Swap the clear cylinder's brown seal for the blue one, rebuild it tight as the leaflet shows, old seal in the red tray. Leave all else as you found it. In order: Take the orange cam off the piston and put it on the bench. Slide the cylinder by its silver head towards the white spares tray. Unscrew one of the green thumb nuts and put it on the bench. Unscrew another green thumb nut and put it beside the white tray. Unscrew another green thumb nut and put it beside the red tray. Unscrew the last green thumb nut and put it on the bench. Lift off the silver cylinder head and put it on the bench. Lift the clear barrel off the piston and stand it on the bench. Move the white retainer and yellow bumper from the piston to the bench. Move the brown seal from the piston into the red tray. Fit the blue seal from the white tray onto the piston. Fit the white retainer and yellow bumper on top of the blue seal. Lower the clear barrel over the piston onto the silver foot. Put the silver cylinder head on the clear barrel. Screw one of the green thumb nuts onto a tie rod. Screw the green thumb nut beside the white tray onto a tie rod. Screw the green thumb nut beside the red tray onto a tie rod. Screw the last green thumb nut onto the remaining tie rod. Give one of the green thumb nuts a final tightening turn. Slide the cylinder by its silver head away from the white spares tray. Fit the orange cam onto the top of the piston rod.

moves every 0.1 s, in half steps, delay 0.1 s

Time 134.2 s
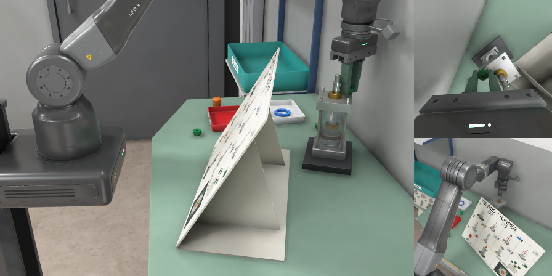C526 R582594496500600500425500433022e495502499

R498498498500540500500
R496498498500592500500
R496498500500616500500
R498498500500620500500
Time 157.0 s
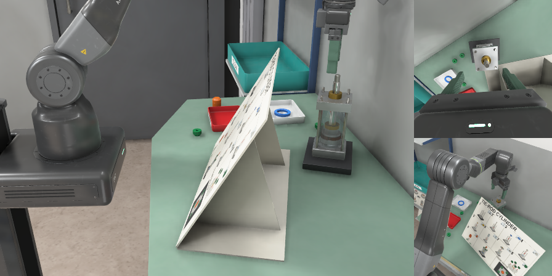C526 R571577494500600500469500405089e483491497

hold
hold
hold
hold
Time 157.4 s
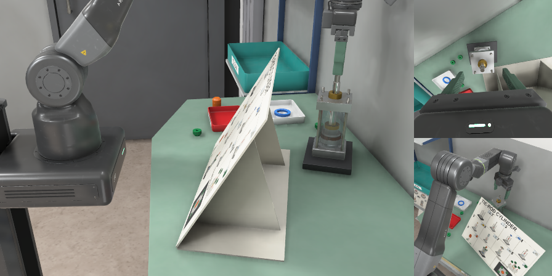C526 R573577491500600500470500404089e484492495

hold
R498510500
R500524502
R500546502
R498562500
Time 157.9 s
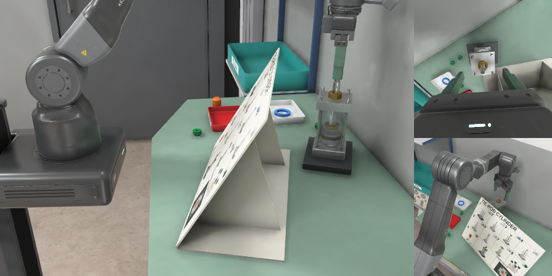C526 R573581491500600500470500405089e485493496

R496568500
R496564500
R498550500
R498532500
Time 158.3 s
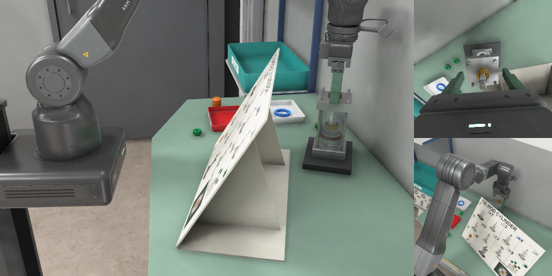C526 R573595491499600500470500405089e489496496

R498514500
R498504500
hold
R498498500498500498460
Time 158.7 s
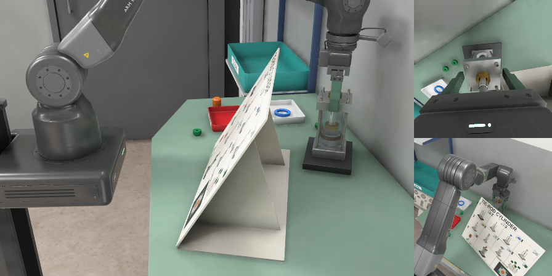C526 R573598491500600500470500405089e490498496

R498498500498500498460
R496498500500500500460
hold
R498500500500500500460
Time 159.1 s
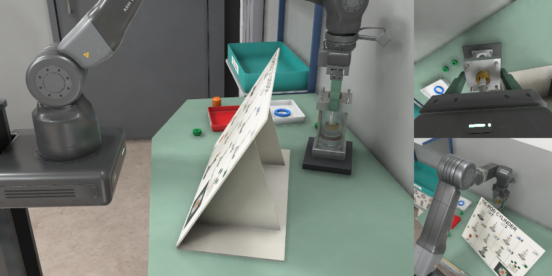C526 R573598491500600500470500405075e490497497

R498500500500500500490
R498500500500500500490
R498500500500500500490
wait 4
R498488500
R498474500
R498456500
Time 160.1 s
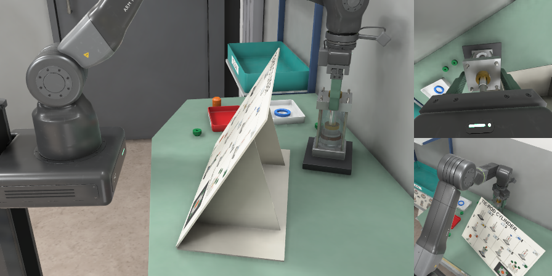C526 R573597491500600500470500405075e490497497

R498444500
R498436500
R498432500
R498430500
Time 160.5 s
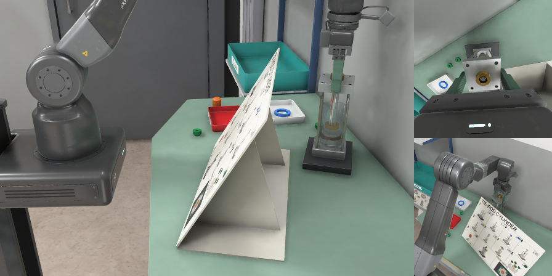C526 R573586491500600500470500405075e486494496

R498432502
R492442513500502500500
R484456532
R471484559500506500500
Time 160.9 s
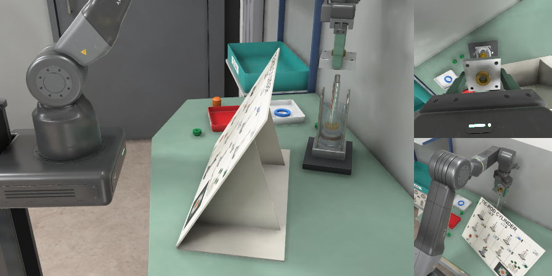C526 R572573493500600500469500405075e483491496

R460516580500510500500
R460548588500512500500
R462572580500512500500
R468588567502514500500
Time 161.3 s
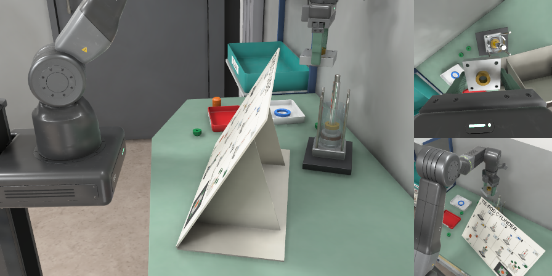C526 R564579510500600499463499407075e478488502

R471598555502514500500
R477604546500514500500
R482608536500514500500
R487612525500512500500
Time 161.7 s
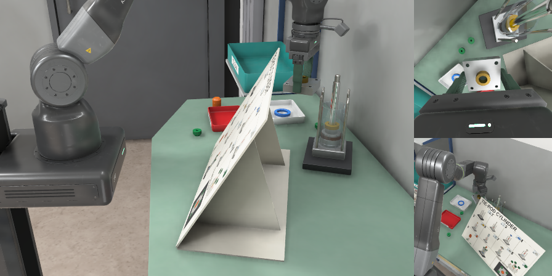C526 R559602522500600499453499412075e481492510

R488612515500512500500
R491596507
R496574502502504498500
R498554500
